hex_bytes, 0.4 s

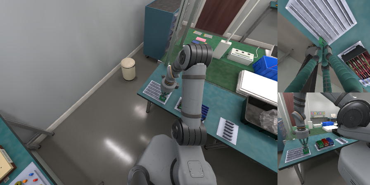R 205 749 432, 0 100 0, 56 0 83, 6. Base. Camera 1585, 0 84 54, 100 0 0

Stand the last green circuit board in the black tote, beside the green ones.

801800702800800800FFE800800800
